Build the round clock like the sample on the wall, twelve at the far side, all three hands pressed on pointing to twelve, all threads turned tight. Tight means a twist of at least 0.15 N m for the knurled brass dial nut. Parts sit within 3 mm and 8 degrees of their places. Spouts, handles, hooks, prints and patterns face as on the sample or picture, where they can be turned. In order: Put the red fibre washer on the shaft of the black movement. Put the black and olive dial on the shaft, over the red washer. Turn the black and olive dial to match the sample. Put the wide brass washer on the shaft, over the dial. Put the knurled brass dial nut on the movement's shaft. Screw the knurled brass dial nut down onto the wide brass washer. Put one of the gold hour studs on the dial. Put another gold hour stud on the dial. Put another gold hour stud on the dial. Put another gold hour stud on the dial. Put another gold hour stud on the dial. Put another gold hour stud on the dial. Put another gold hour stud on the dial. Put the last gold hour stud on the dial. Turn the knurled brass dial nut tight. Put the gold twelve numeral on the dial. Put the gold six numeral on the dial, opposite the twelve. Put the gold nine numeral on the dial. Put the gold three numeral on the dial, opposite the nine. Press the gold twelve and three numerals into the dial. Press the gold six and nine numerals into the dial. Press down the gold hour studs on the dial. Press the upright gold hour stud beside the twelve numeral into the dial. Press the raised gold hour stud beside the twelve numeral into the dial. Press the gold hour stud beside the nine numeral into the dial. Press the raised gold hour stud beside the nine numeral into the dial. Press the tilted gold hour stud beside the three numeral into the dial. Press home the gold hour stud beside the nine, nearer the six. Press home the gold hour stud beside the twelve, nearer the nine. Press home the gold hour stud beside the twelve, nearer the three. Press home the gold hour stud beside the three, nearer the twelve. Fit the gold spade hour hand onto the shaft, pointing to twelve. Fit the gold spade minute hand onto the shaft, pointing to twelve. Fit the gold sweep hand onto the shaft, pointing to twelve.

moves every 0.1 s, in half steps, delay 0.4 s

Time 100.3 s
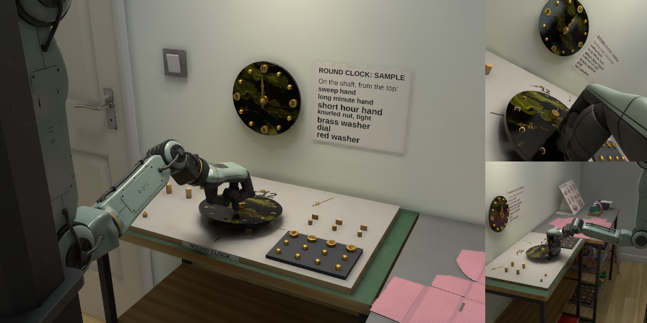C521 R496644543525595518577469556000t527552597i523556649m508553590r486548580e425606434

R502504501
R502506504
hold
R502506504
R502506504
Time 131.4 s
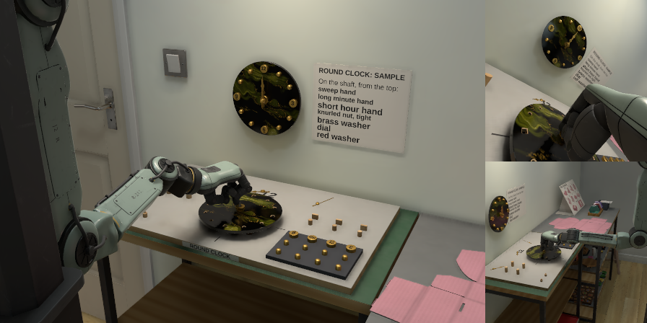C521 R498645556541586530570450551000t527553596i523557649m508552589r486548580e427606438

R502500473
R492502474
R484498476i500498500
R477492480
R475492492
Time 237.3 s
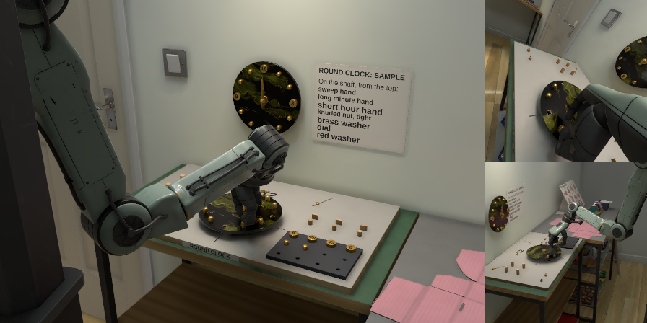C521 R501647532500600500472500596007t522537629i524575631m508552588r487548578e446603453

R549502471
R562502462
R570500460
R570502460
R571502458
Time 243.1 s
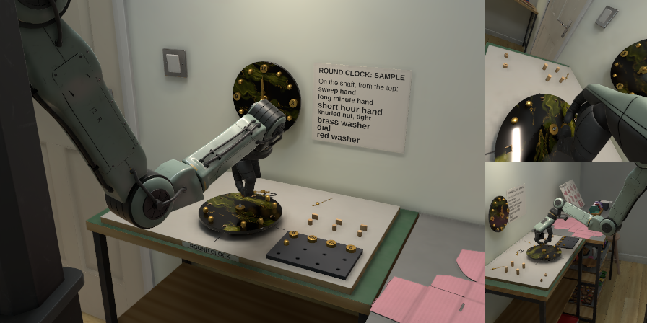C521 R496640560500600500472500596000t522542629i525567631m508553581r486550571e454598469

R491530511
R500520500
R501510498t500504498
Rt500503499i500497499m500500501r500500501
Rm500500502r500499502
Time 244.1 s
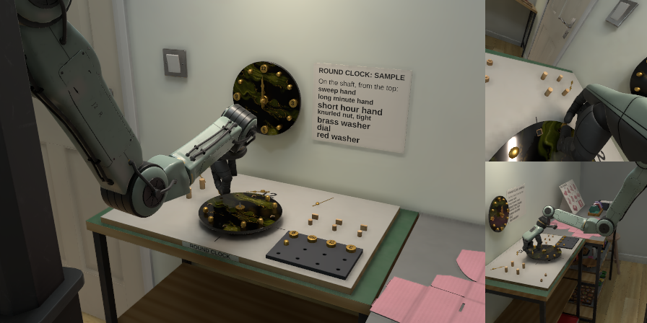C521 R486647572500600500472500596000t522542629i524567631m508553580r486550571e451597473

R499508502
R500506500
R500508500
R500508500
R500506500
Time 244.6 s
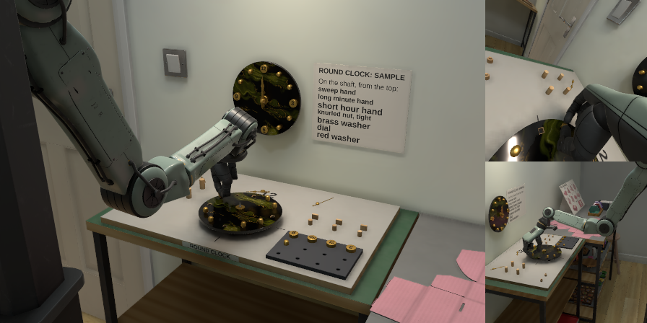C521 R486649572500600500472500596000t522542630i525567631m508553581r486550572e451597473

R498508499
R498508499
R497508501
R497510501t501504498
hold
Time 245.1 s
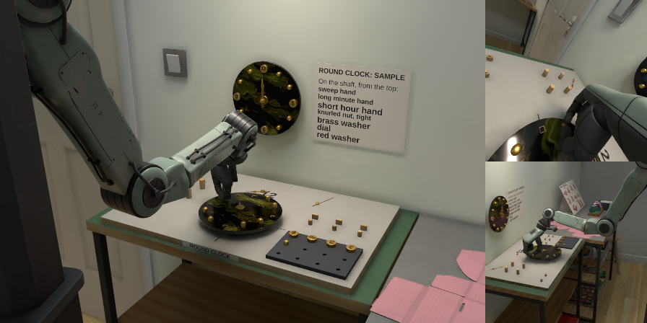C521 R486651572500600501472500596000t521542629i525567631m508553581r486550572e451597473

R498510499t502505498i500497499m500500499r500500499
Rt502506498m500500498r500501498
hold
Rm500500498r500501498
hold
R498506499t501503499i500498500
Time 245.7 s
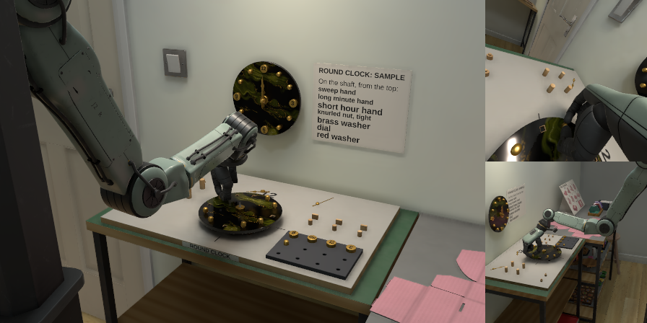C521 R486651572500600501472499596000t521541629i525567630m508553579r486551570e451597473

R498500499t499500500i500499500m500500501r500500501
R498494499t500499500i500501500
R500492500
R500492500t501498500i500502500
R500490500t501496500i499507500m500499505r500498504
R500486500i499507500m500500507r500499506
R500484500t501498500m499500507r500499506
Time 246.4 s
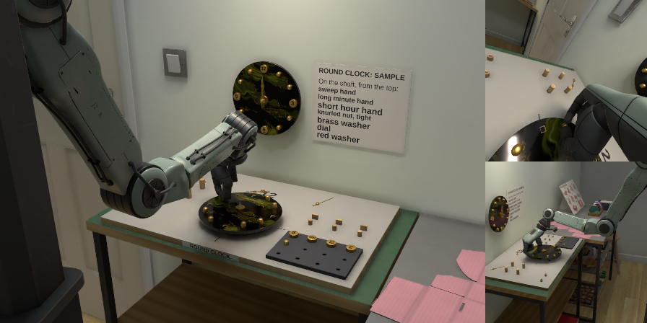C521 R486650572500600500472500596001t521540629i525567630m508553580r486551571e451597473

R500486500t501500500m499500505r500499505
hold
Rm500500502
Rr500500501
hold
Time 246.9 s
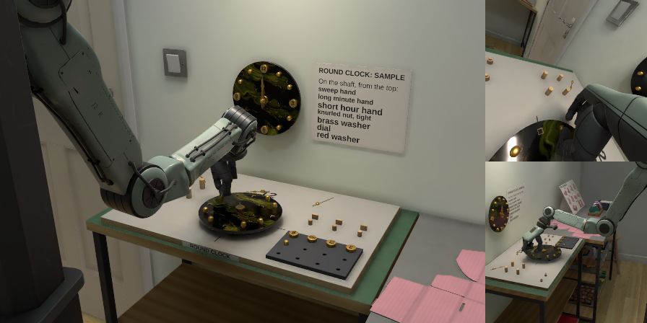C521 R486647572500600500472500596007t522537629i524575630m508552588r487549577e451597473

R506494494
R513484482
R527482462
R543490439
R554498423
R559502419
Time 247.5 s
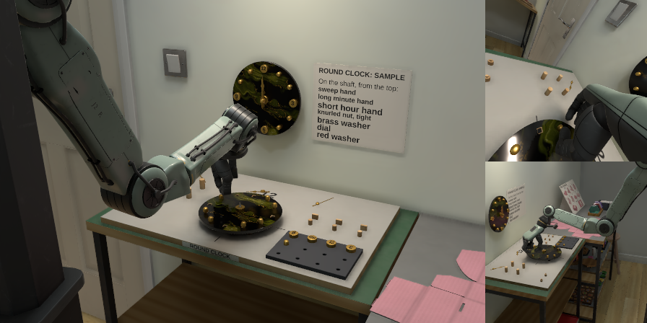C521 R487645570500600500472500596007t523537629i524575630m508552589r487548580e451597472

R559502419
R559502419
R559500419
R560500417
R560500417
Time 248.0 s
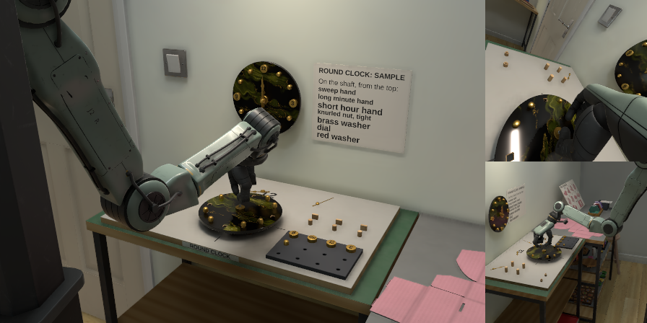C521 R501644551500600501472499596007t523537629i524575630m508552589r487548580e453599463

R559500419
R555502426
R547506435
R535512453
R517516475
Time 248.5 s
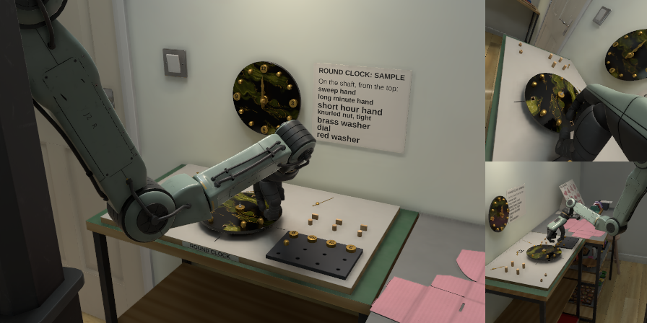C521 R518644528500600501472499596007t523537629i524575630m508552589r487548580e458600456

R505516491
hold
hold
hold
R500510500
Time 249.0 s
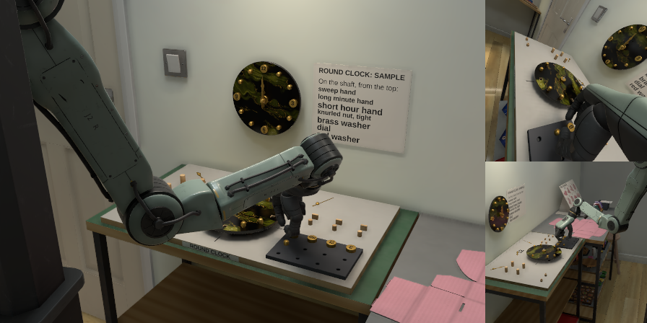C521 R525647517500600501472499596007t523537629i524575630m508552589r487548580e461599454

R500518500
R500524500
R500524500
R500520500
R500516500
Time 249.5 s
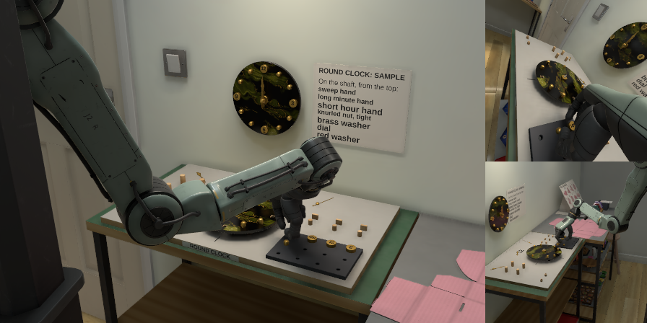C521 R525649517500600500472500596007t523537629i524575630m508552589r487548580e461599454

R500510500
R500506500
hold
hold
hold
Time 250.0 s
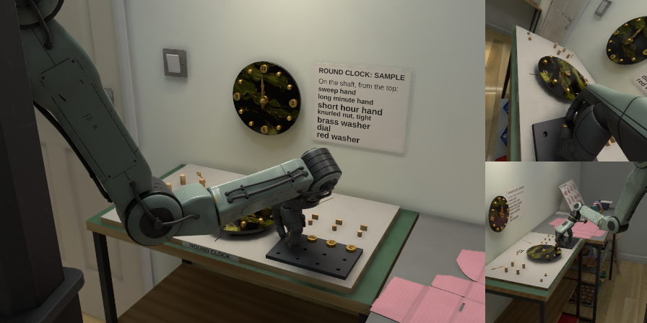C521 R525654517500600500472500596007t523537629i524575630m508552589r487548580e461599454

Rt499503500i500497500
Rt500505500i501495500
hold
Rt500503500i500495500
Rt500502500i500495500
Rt500498500i500495500
Rt500499500i500499500
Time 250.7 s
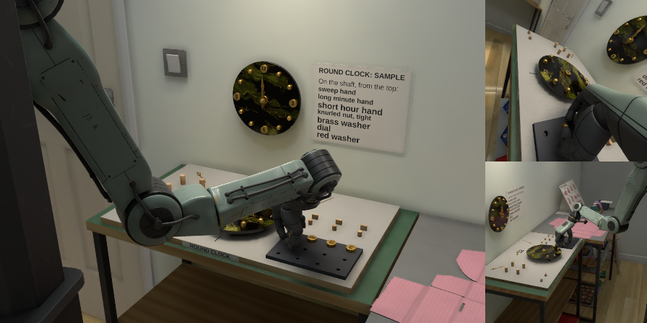C521 R526655517500600500472500596002t522541629i524572631m508552589r487548580e461599454

Rt500502498i500499498m500500499r500500499
Rt501506498i501497498m500500496r500500496
hold
Rm500500496r500500496
Rt500504498m500500496r500500497
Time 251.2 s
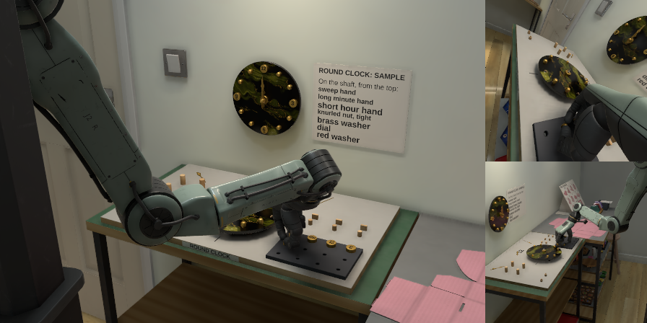C521 R526655517500600500472500596000t522541629i525567631m508552589r487548580e461599454

R499498502m500500496r500500497
R499492502m500500496r500501497
R499476502
R498456503m500501497r500501497
R488454525
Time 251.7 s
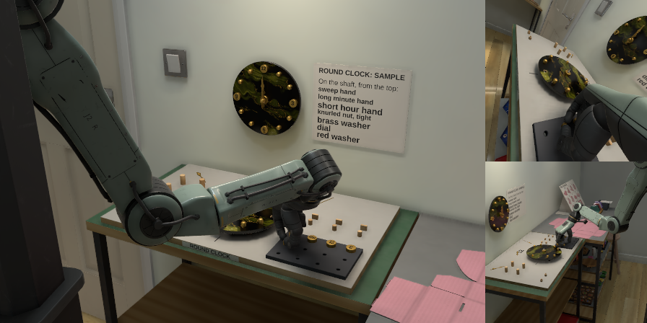C521 R526654517500600500472500596000t522542629i525568631m508553582r487549573e461599454

R470472559
R459488582
R456496590
R456500590
R457500589
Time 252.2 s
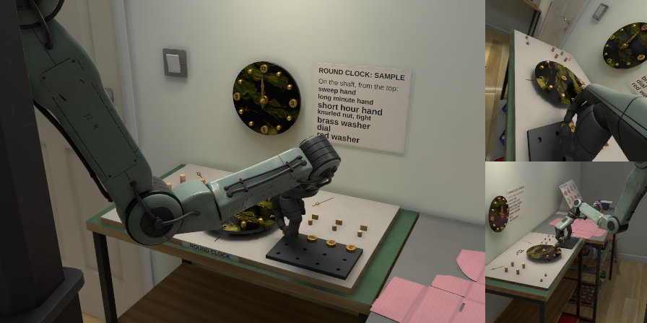C521 R523646521500600500472500596000t522542629i525567631m508553579r486550570e460599456

R456500590
R456500590
R456500590
R456498590
R459500582
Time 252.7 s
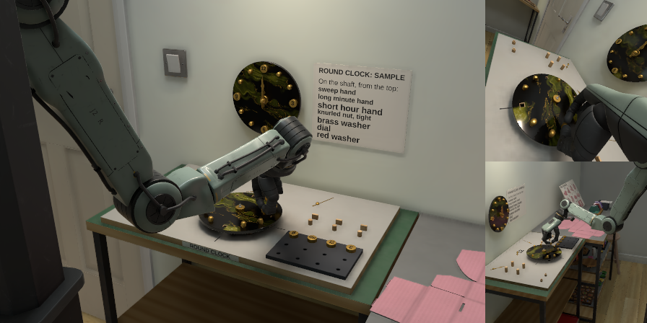C521 R512645546500600500472500596000t522542629i525568631m508553578r487550570e459597465

R465500572
R473502554
R484506535
R493506517
hold
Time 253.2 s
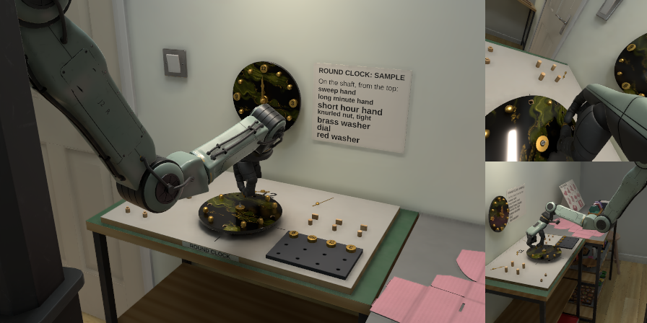C521 R500646569500600499472501596000t522542629i525568631m508553578r487550570e458593477

hold
hold
hold
R502506501
R502512501
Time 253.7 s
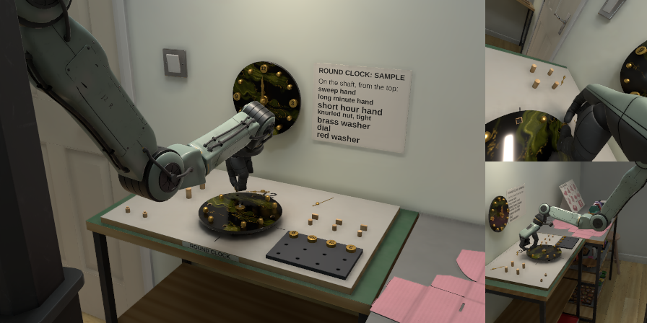C521 R496646576500600500472500596000t522542629i525568631m508553578r487550570e458592479

R500514500
R500510500
R500508500
R500506500
R500506500
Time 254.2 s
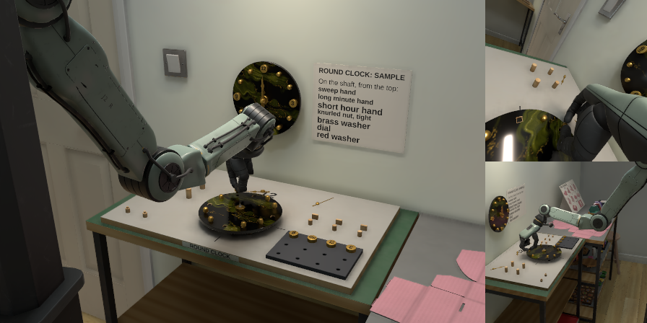C521 R497648576500600500472500596000t522542629i525568631m508553578r487550570e458592480

R500508500
R500510500
R498512499
R498514499t501504499m500500499r500501499
R498516499
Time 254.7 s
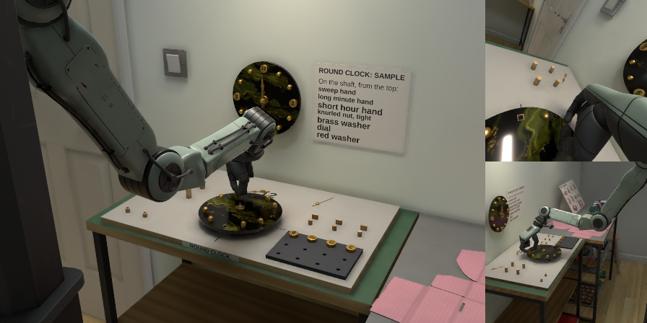C521 R497650576500600501472499596000t522542628i525567631m508553578r487550570e458592480

hold
R498514499
hold
hold
R499506497t501504499i500497499
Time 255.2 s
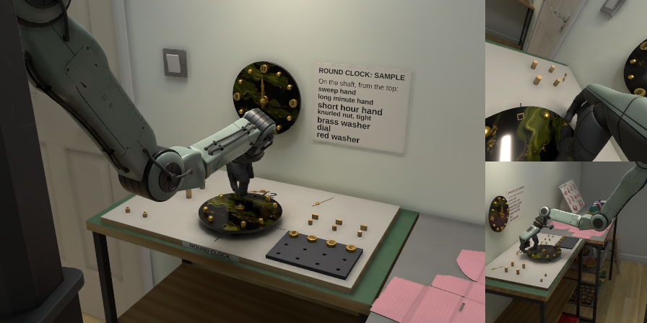C521 R497651576500600501472499596000t522541628i525567630m508553578r486551569e458592480

R498500496t500501500i500499500
R498498499t500499500i500500499
R498496499i500501500
R499492497t500499500
R500488500t500498500i500502500
R500484500t500496500i500503500
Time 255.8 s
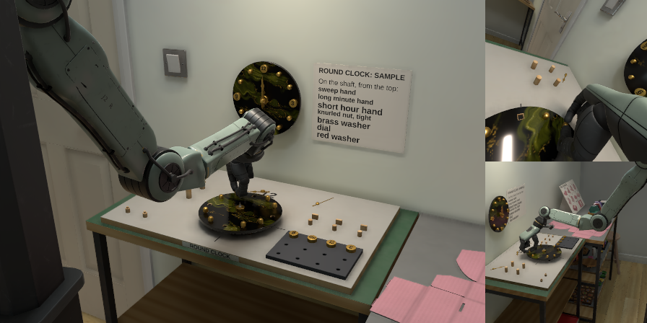C521 R497650576500600500472500596001t522541629i525568630m508553578r486551569e458592480

R500484500t500497500i499506500m500499505r500499504
R500490500t500499500m500499508r500499506
Ri499503501m500499509r500499507
Rt501501500m500500506r500499506
Rr500499505
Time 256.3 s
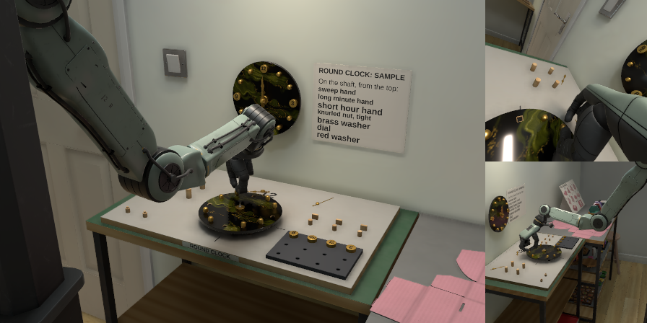C521 R497647576500600501472500596006t522537629i525572630m508553579r487550569e458592479

R500498500500502500500t501499500i500502500m500500502
R500492496500508500500t500495500i499505500m500500502
R501488491500516500500
R502490485500524500500
R499494481500532500500
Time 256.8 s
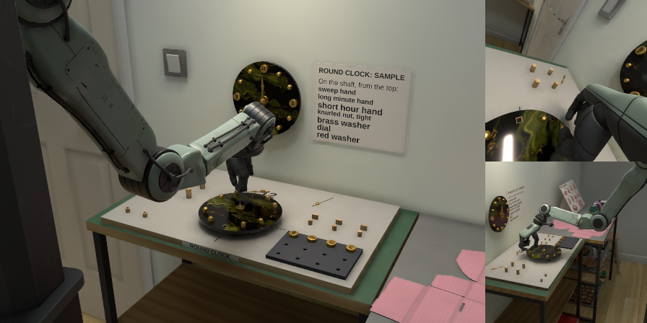C521 R497647576500600500473500596007t522538629i524575631m508552588r487549579e458592479

R500498479500534500500
R501500482500536500500
R501500482500536500500
R501500482500536500500
R503500483498536499500
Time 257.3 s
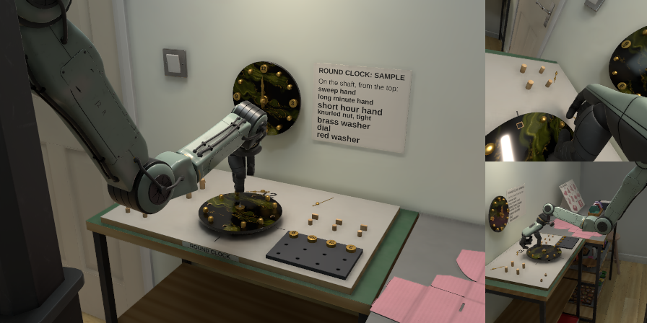C521 R497644572500600500497500600014t522533629i523580631m508552589r487549579e452597473

R500500484498534499500
R500500484500534500500
R501502482500536500500
R503500483498536499500
R501500482498536499500
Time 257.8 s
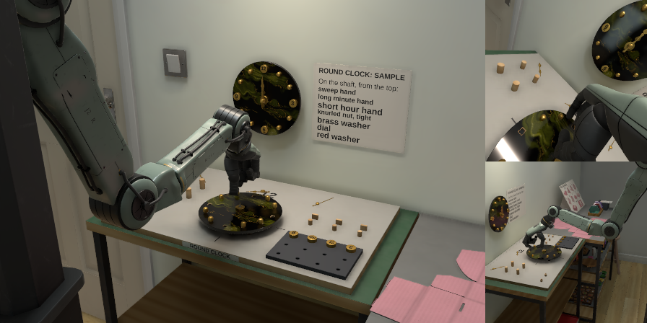C521 R498644567500600500531500595014t522533629i523580631m508552589r487549579e446600466

R501500482500536500500
R501500482500536500500
R501500482498534499500
R500500484498534499500
R503500483500536500500
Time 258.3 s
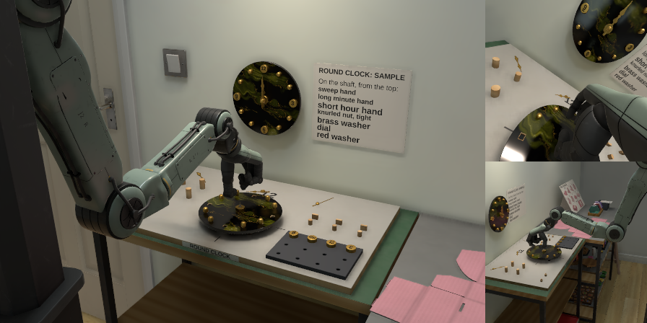C521 R498644562500600500561500579014t522533629i523580631m508552589r487549579e441602462

R502500485500536500500
R501500482498536499500
R501500482498534499500
R500502484500530500500
R501502487500526500500
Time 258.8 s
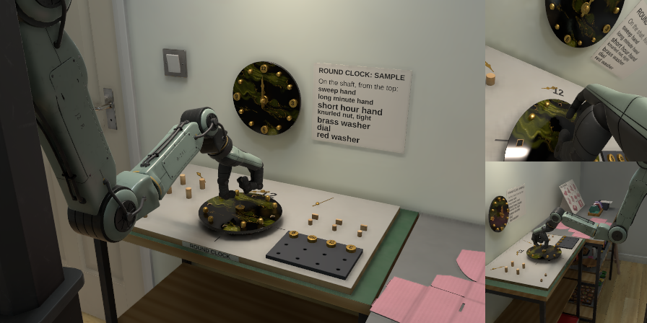C521 R499644558500600500584500554014t522533629i523580631m508552589r487549579e438603461

R501504487498518499500
R501506487498512499500
hold
hold
hold
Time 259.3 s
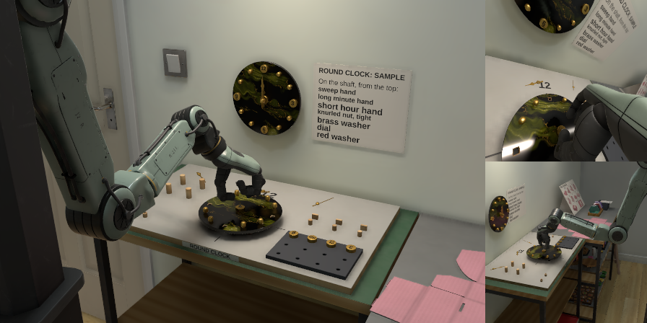C521 R499645553500600500596500530014t522533629i523580631m508552589r487549579e437603462

R500506500
R501510498
R501516498
R500520500
R500520500
R500516500
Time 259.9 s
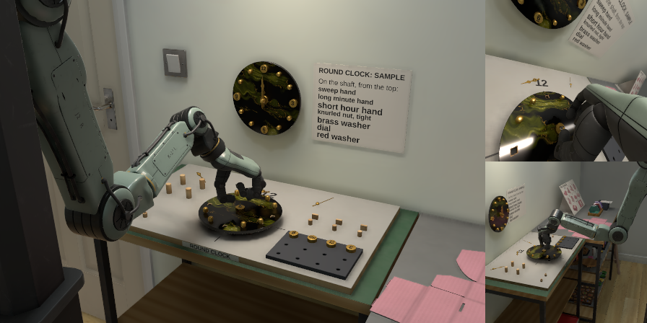C521 R499646552500600500596500527014t522533629i523580631m508552589r487549579e437603462

R500512500
R500508500
hold
hold
hold
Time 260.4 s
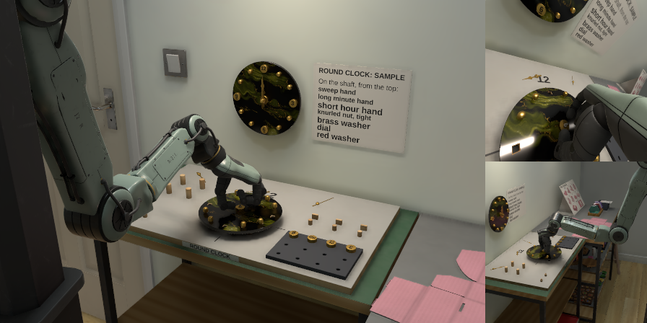C521 R499651552500600500596500527014t522533629i523580631m508552589r487549579e437603461

Rt500503500i501496500
Rt500505500i501495500
Ri501495500
Rt500498500i500495500
R500500500t500501499i500496498
Rt501510495i502489494m500500497r500500498
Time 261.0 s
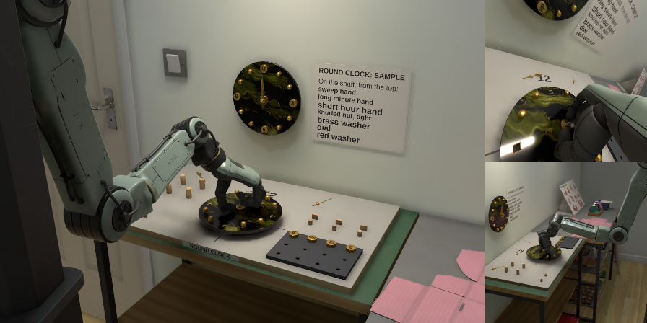C521 R499652552500600500596500527011t522535629i524577631m508552589r487549579e437603461

Rt502519491i503483490m500500496r500500496
Rt503520490i504482489
Rt503521490i504480489m500500496r500500497
Rm500500496r500500497
Rt502521490m500500496r500500497
Rm500500496r500501497
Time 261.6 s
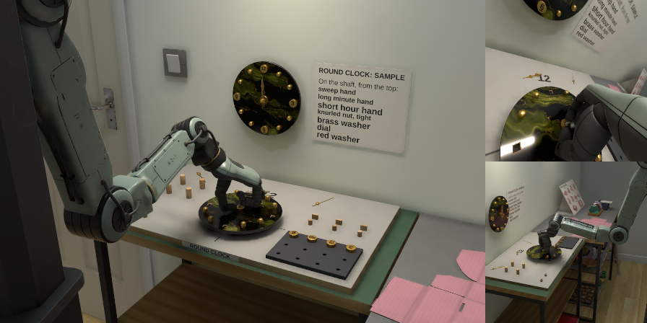C521 R499652552500600500596500527008t522536628i524573630m508552586r487549576e437603461

Rm500500496r500501497
R499502502500494500500
R501502503500484500500m500501497r500501497
R501502503500470500500
R501502503500452500500
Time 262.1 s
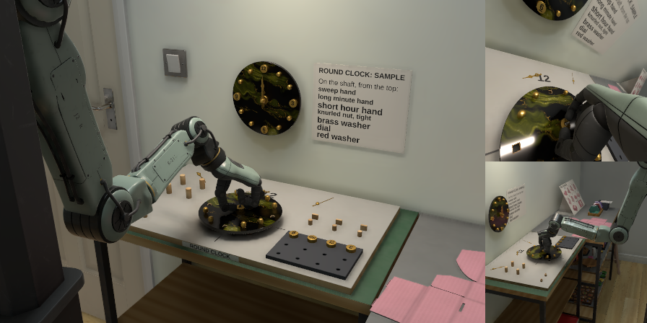C521 R499651552500600500596500527007t523537629i525573631m508552580r487549572e437603461

R501502505500442500500m500501499r500501498
R501502505500440500500
R500502504500440500500
R500502504502442501500
R500502504502442501500
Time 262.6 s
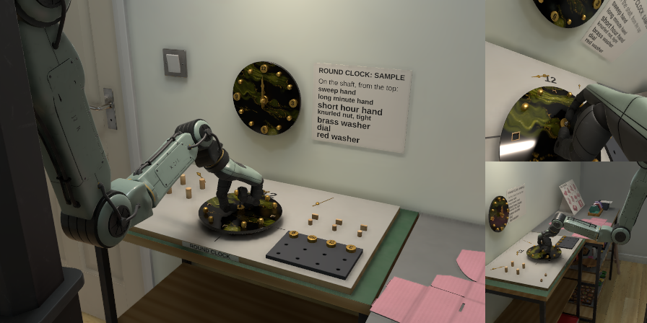C521 R499651552500600500582500557008t526537629i525573631m508554577r487551568e437604456

R499502506500442500500
R499502506500440500500
R497502505500440500500
R497502505500440500500
R498502503500440500500
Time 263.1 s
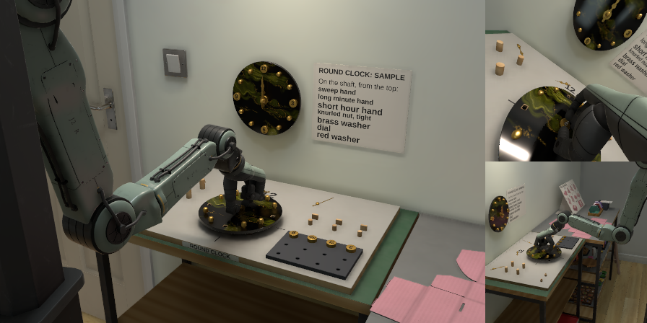C521 R500651553500600500546500589008t525537629i525574631m508554576r487551567e440604455

R498502503499440502500
R498502503499440502500
R496502502499440502500
R496502502500440500500
R496502502500442500500
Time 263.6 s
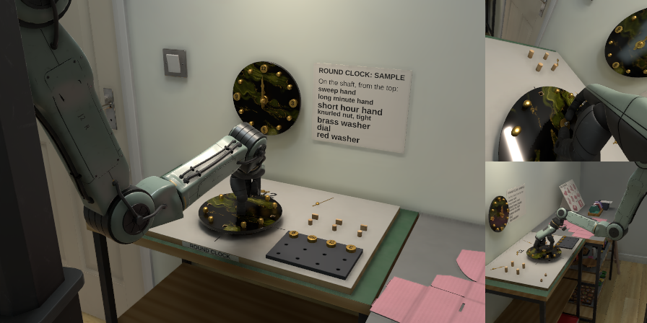C521 R500651554501600500491500600008t525537629i525573631m508554576r487551567e450600462

R496502502499452502500
R496502502499466502500t499521489
R497502501500482500500
hold
hold
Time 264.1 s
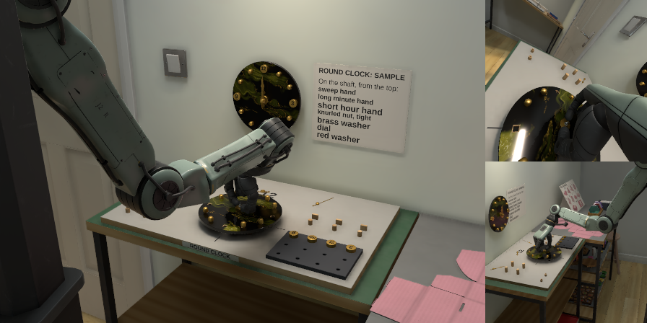C521 R499651554500600501440500580008t524537629i525573631m508554576r487551567e462593473

hold
R500500500500500500500
hold
hold
hold
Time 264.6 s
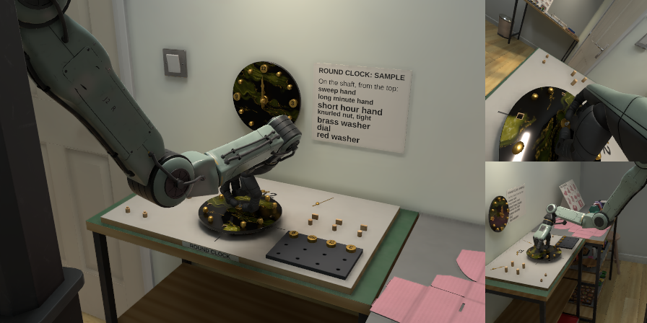C521 R499651554500600501430499572008t522537629i525574631m508554576r487551567e463592475

Rt501516492i502484491
Rt500506498i500494498
Rt500499500i501500500
Ri501501500
Rt500499500
Rt500499500i500501500
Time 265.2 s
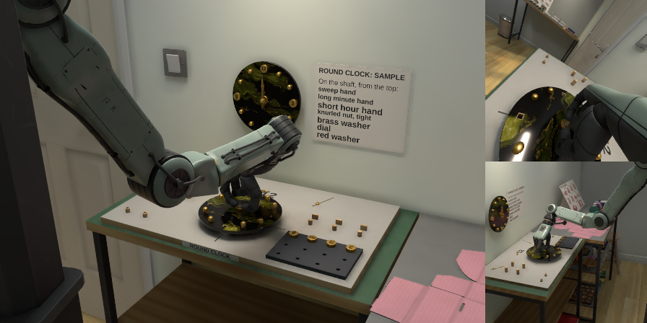C521 R499651554500600501430499572008t522537629i524574631m508554576r487551567e463592475

Rt500496501i499503500
Rt500495501i499504500
Rt500496500
Rt500500499i499502499m500499506r500498505
Rt500502499m500500507r500498506
R499496502m500500507r500499506
